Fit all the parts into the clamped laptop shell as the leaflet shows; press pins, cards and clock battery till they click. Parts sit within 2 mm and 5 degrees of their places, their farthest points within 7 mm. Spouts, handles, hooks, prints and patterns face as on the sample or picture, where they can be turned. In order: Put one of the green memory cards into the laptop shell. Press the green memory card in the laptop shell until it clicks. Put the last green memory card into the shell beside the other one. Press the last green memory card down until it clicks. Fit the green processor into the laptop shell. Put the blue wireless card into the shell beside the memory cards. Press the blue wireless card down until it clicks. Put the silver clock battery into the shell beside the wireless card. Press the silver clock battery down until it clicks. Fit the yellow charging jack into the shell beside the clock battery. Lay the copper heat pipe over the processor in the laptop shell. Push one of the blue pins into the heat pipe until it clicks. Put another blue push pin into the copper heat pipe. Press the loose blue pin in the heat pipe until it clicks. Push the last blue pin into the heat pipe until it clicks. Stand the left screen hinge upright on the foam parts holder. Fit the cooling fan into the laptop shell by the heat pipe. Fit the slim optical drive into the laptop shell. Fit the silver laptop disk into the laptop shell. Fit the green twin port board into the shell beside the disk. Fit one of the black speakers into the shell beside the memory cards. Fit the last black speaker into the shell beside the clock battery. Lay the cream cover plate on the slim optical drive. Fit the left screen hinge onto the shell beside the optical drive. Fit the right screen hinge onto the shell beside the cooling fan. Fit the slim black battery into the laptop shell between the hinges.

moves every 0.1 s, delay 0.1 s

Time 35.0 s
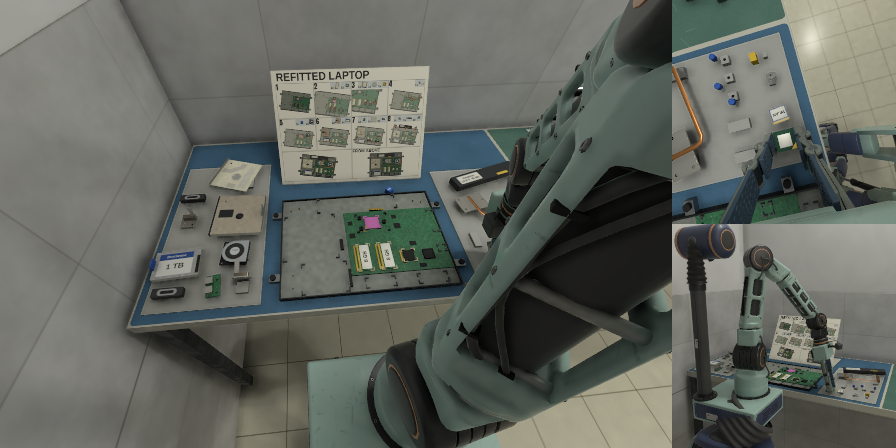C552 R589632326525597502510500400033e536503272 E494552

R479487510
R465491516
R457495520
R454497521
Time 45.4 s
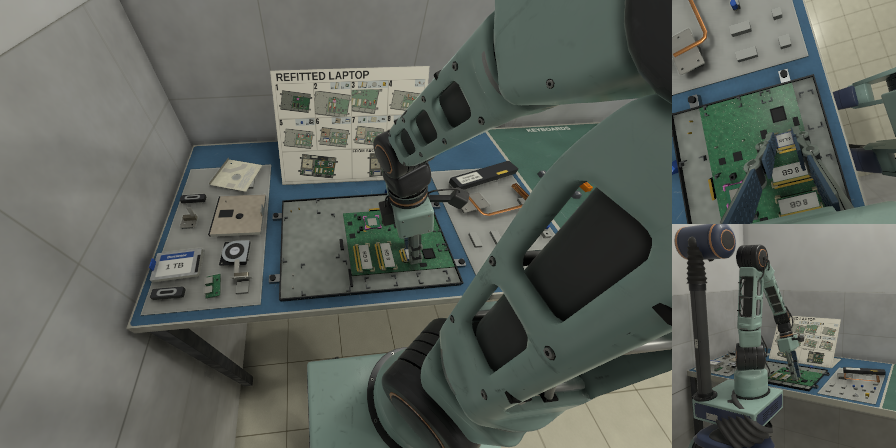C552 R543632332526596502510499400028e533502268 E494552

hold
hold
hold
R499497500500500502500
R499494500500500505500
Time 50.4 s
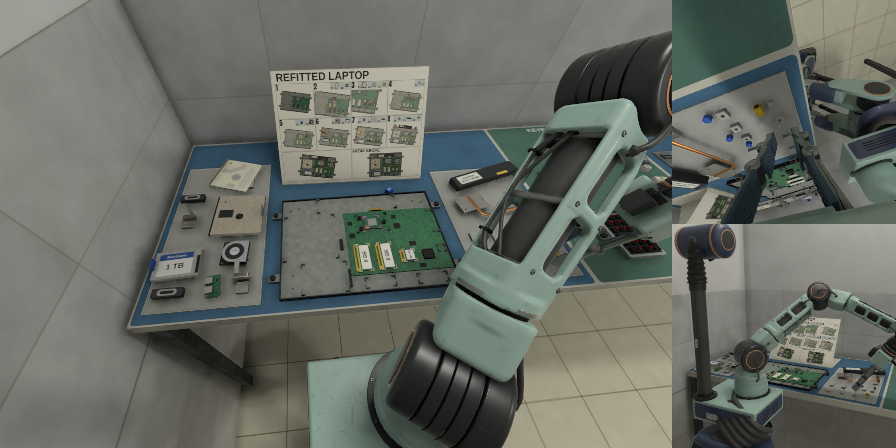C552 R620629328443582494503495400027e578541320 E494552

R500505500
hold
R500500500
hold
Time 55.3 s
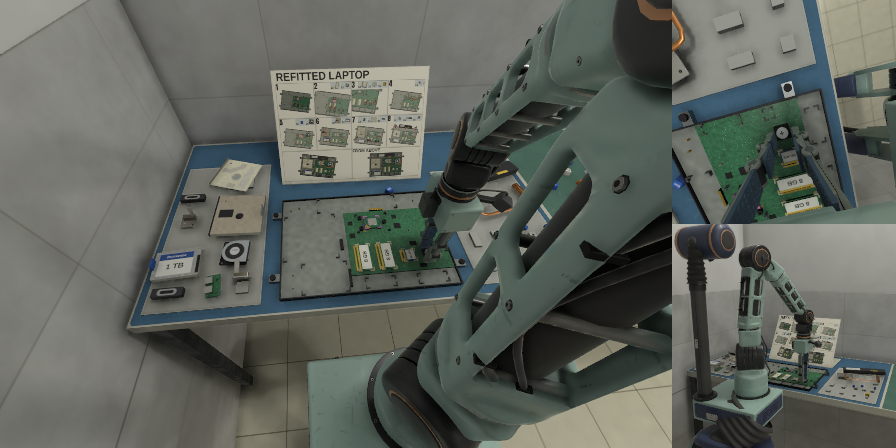C552 R552632333500600500509500400023e534503271 E494552

hold
hold
R501497500
R502495500
R504496500
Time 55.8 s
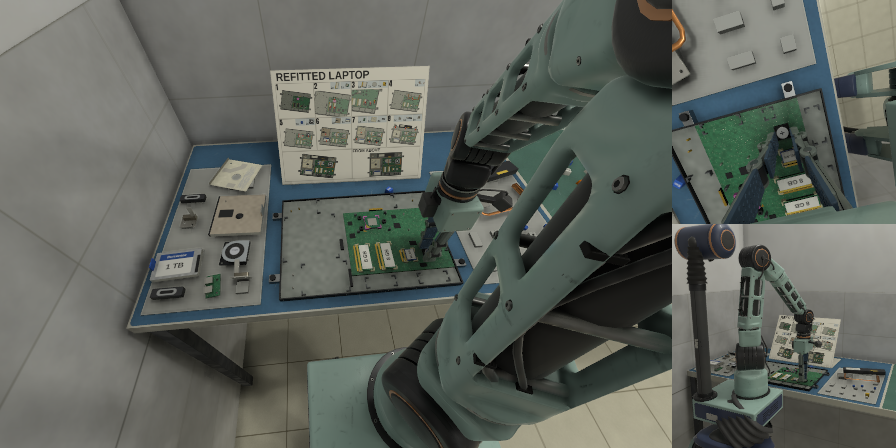C552 R552631333500600500509500400023e535503270 E494552

R505499500
hold
R501500500
hold
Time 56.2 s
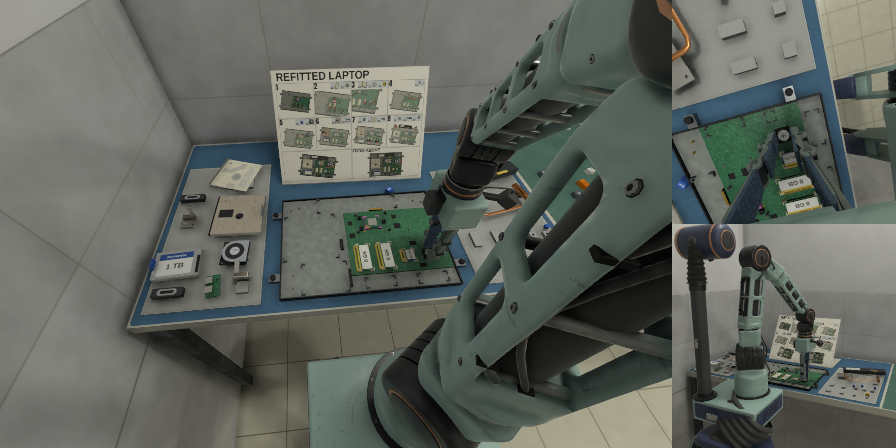C552 R554631333500600500509500400023e535503270 E494552

R500500500500500500477
hold
hold
hold
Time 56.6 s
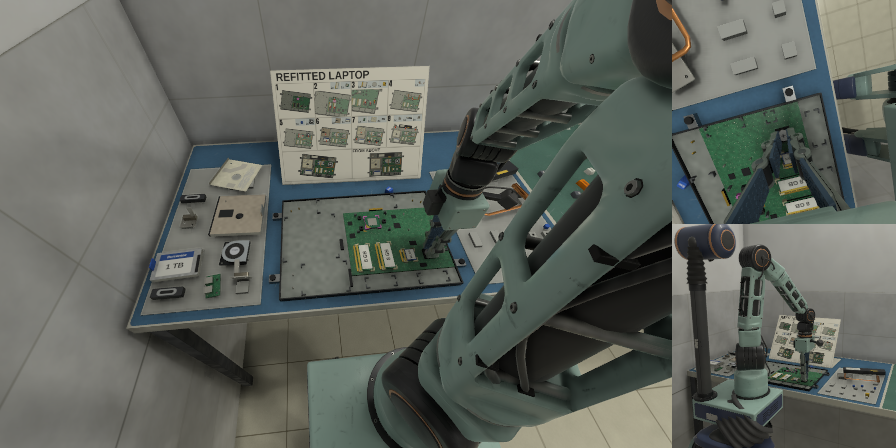C552 R554631333500600500509500400006e535503270 E494552

hold
hold
R500502500
R500505500
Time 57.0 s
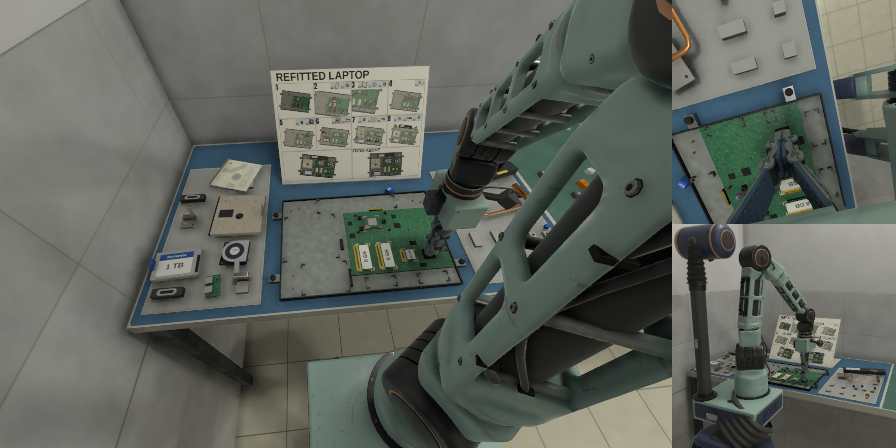C552 R554631333500600500509500400000e535503270 E494552

R500508500
R501509500
R500510500
R500512500
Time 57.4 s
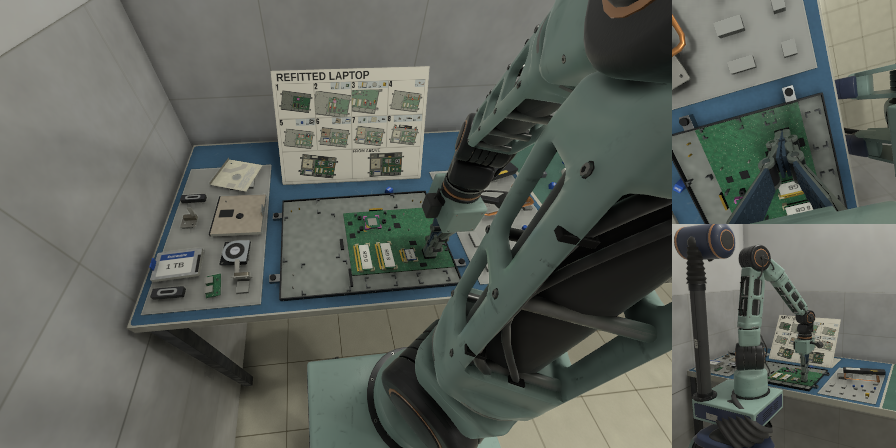C552 R554633334500600500509500400000e532503274 E494552

R500514500
hold
hold
R500505500
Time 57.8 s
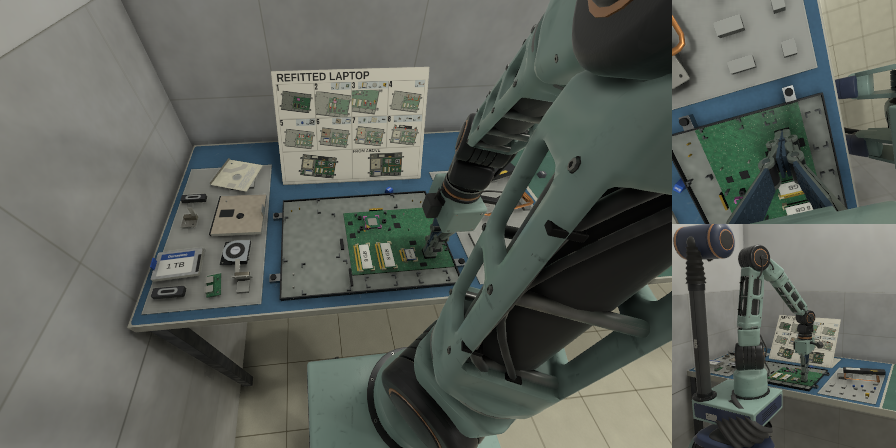C552 R554633334500600500509500400000e532503274 E494552

R501497500499499500500
R509488501498495502500
R517481501496490504507
R522486502494486505500
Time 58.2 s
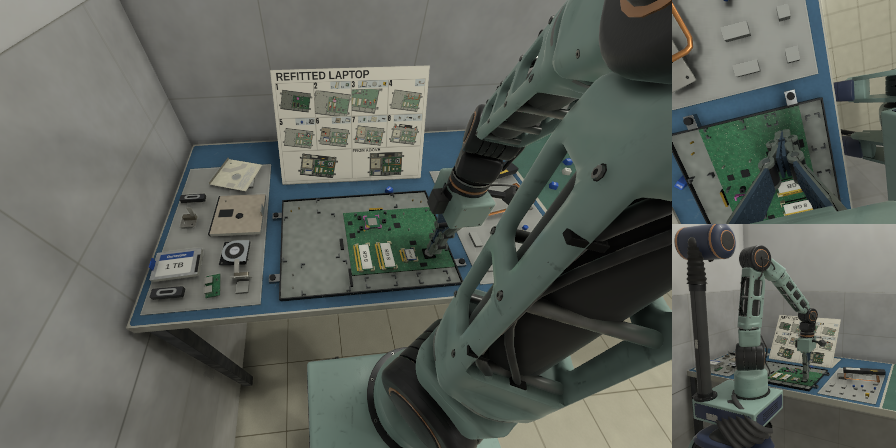C552 R558628334497600496517497401000e533503273 E494552

R525494502493484506508
R526499502493484506500
R527499502493483506503
R526499502493483506500
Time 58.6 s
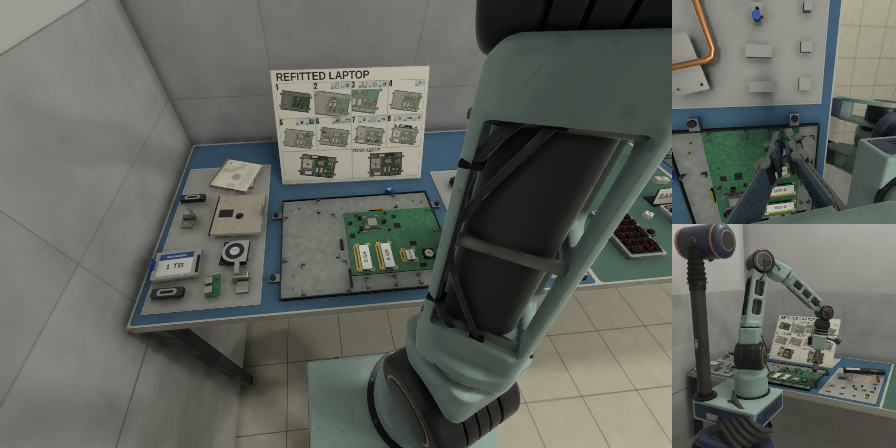C552 R569627334490598484540490409008e528507291 E494552

R526500503493483505500
R526500502493484505500
R527500502493484506503
R527500502493484506500
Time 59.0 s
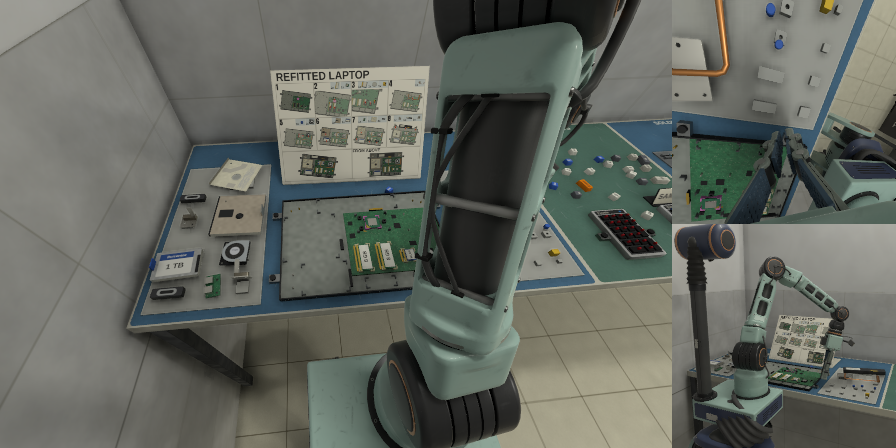C552 R580626336487595471563485423011e531515308 E494552

R526500502493484505500
R526499502493484505500
R527499502494484505505
R527500502494483506500
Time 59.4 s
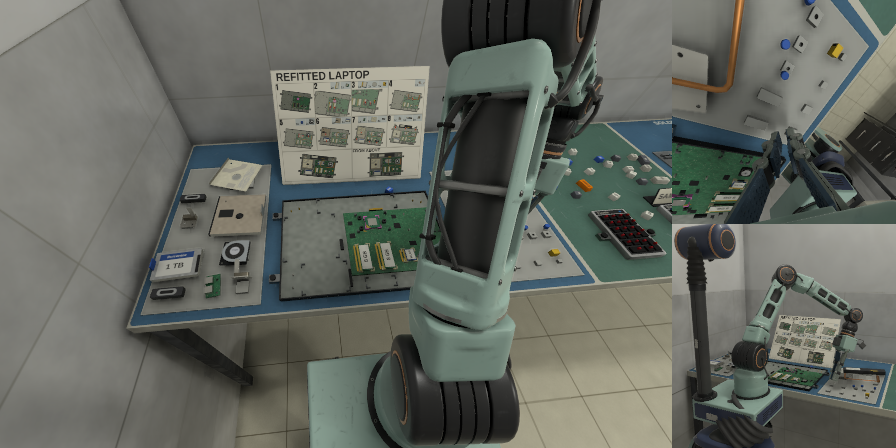C552 R591626336487590459579484440012e536521316 E494552

R527500502493483506500
R526500502493484505500
R527499502493484505503
R527499502493484505500
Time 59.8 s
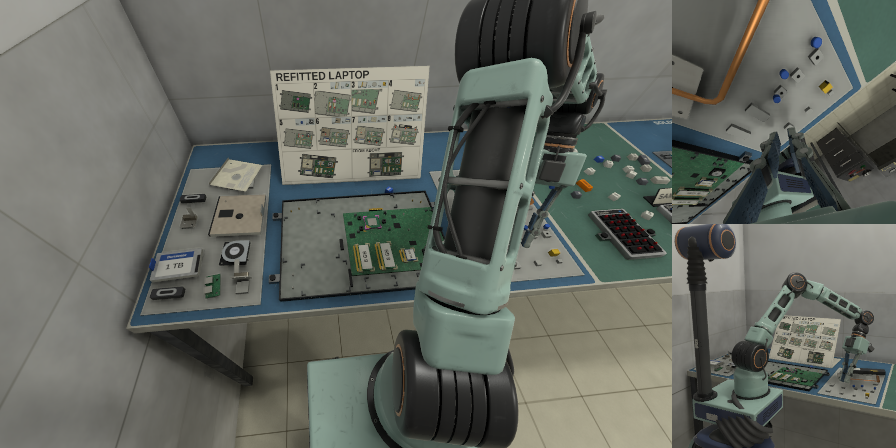C552 R602626337491584447592487464017e544529325 E494552

R526500502493484506500
R527500502493484506500
R527500502493484505504
R526501502494484505500
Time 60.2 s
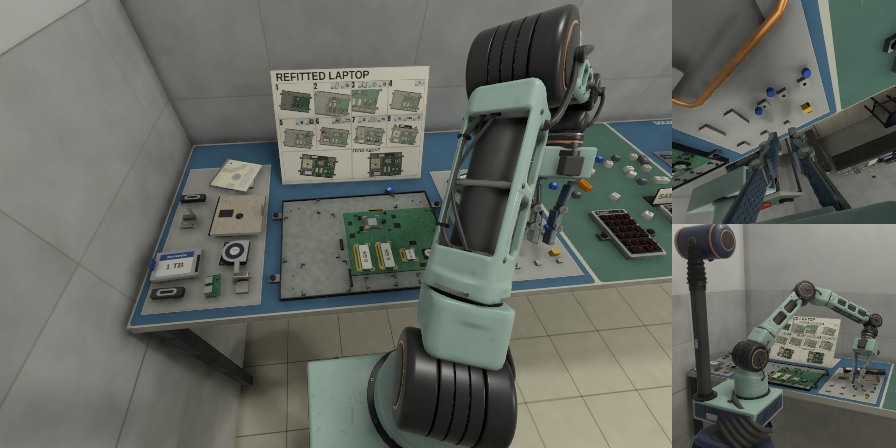C552 R614626338497578437599494488020e551537331 E494552

R525502502494484505500
R521505502495487504500
R516508502496490503500
R509509501
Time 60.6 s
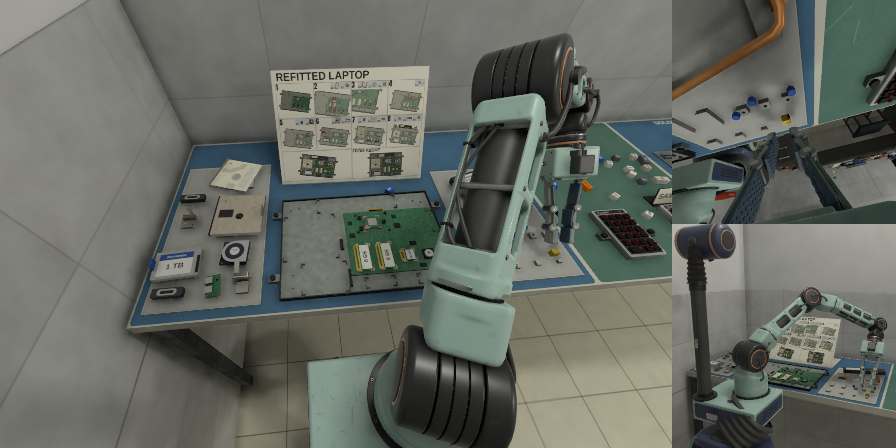C552 R624627339506572431600501509023e557544334 E494552

R503510500499498500500
R500506500
R500502500
hold
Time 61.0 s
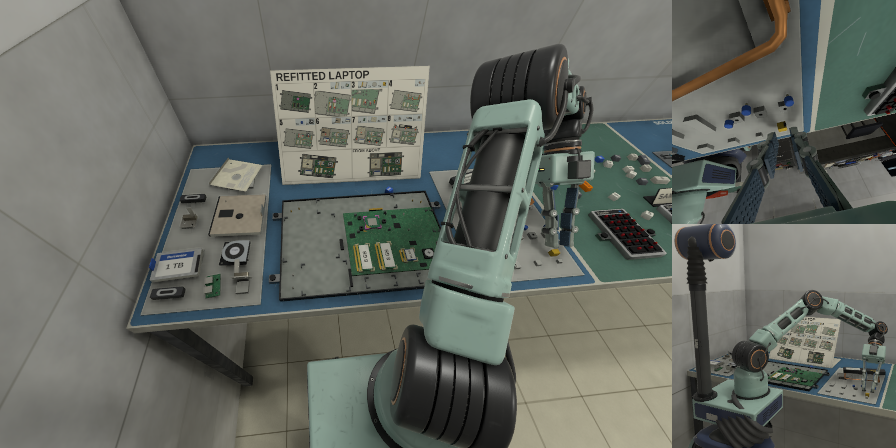C552 R626631339508571430599502513023e558547336 E494552

hold
R499504500500501499500
R499508501
R499509501499501499500
R500508500e498507505
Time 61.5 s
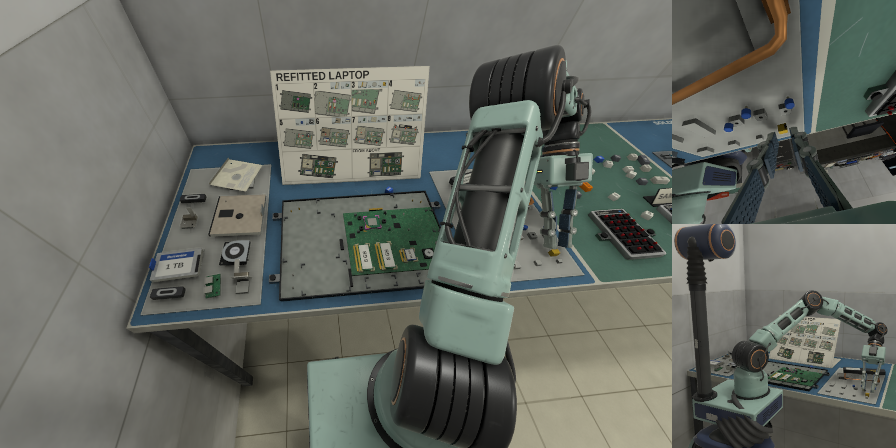C552 R625633339508571430599501512023e558549337 E494552

R500506500
R500504500
R500502500
R500501500
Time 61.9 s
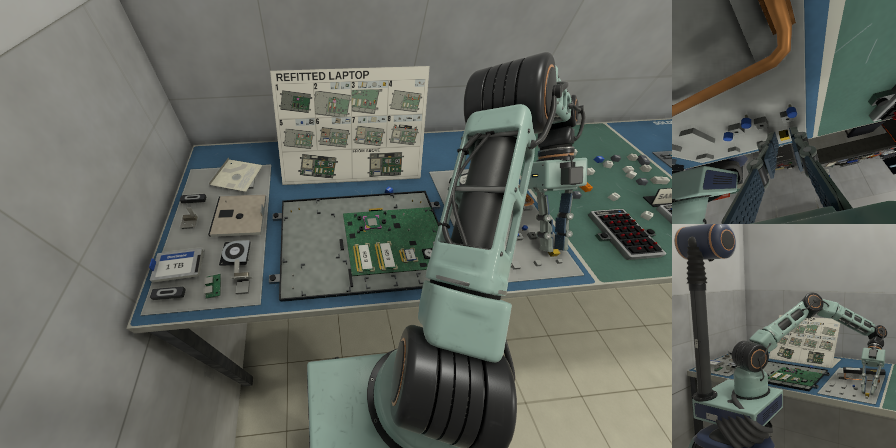C552 R625635339508570429599501511023e558550338 E494552

hold
R500500500500500500485
hold
hold
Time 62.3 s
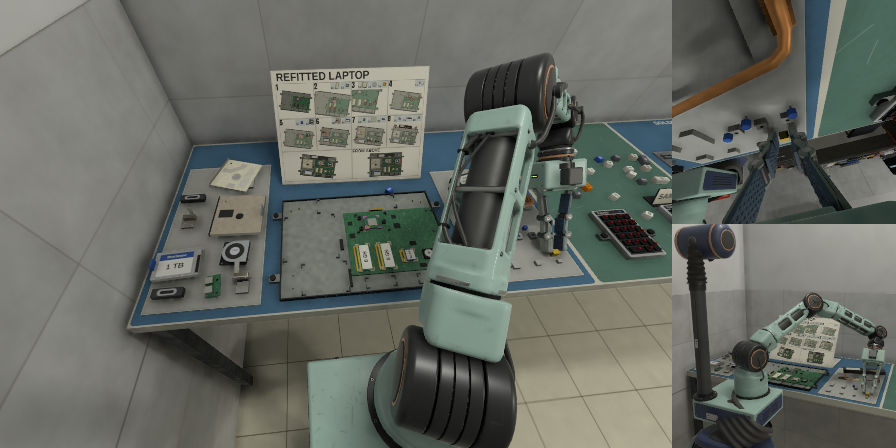C552 R625635339508570429599501511016e558550338 E494552

hold
hold
hold
R500499500
R500492500501500500500
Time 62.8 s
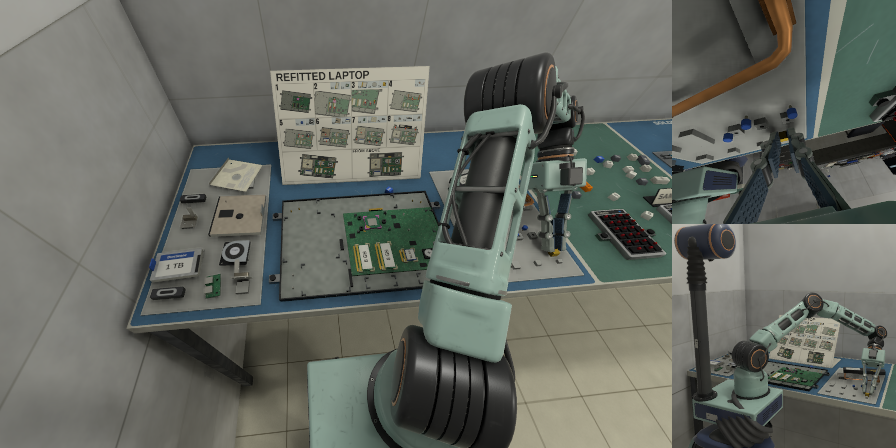C552 R625635339508570429599501511014e558550338 E494552

R499486500503500500500
R494486501508500501500
R490489501513500502500
R488491501517500502500
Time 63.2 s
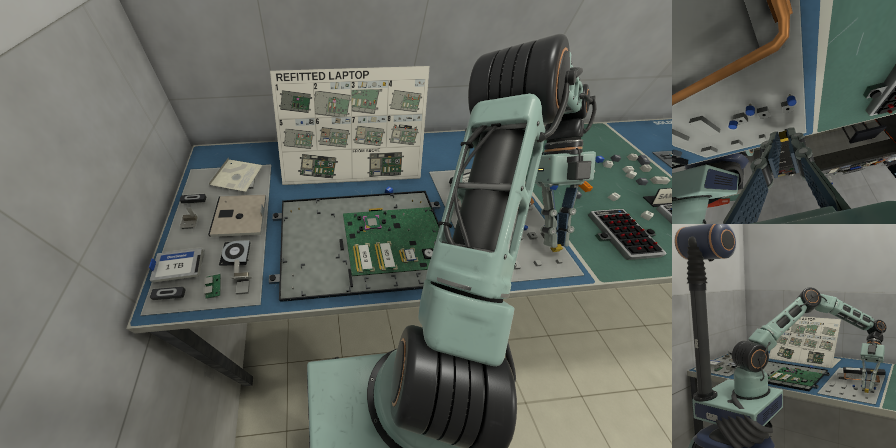C552 R623630340507578438599501512014e555540332 E494552

R488494501518500502500
R487496501518501502500
R487496501518501502500
R488496502518500502500
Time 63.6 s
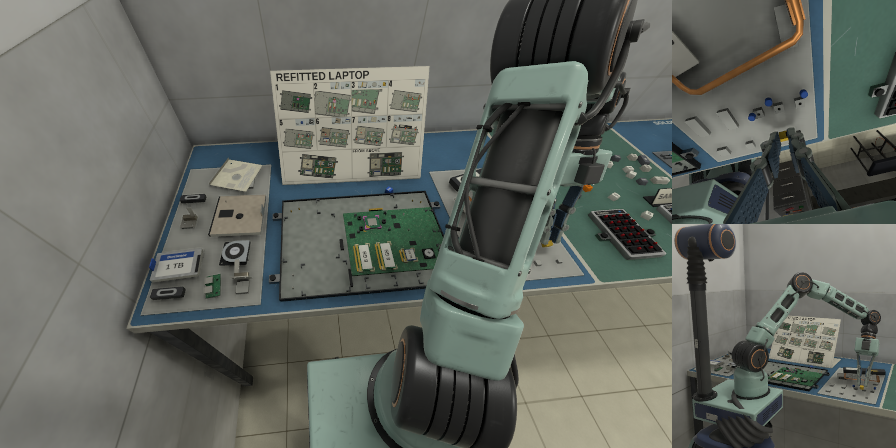C552 R618627340504592462599500511014e551525318 E494552

R488497502518500502500
R488497501517500502500
R488496501517500502500
R488497501518500502500
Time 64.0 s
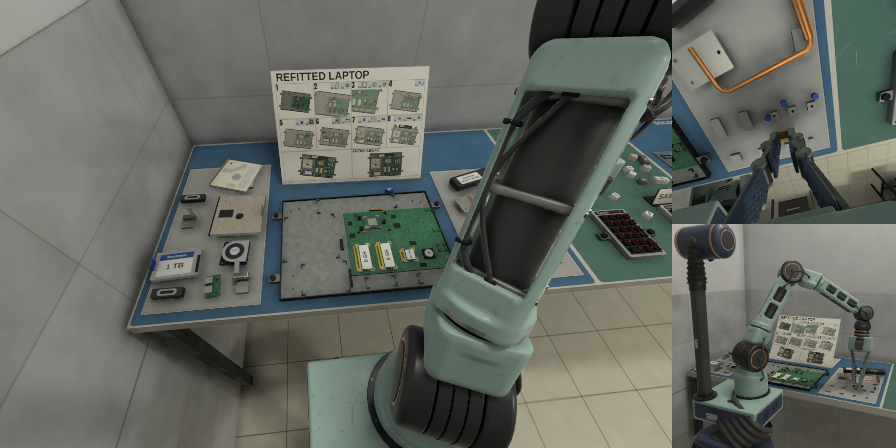C552 R613626341502599484599500511014e549516307 E494552

R488497501518501503500
R487497501518500503500
R487497502518500502500
R487497502518500502500
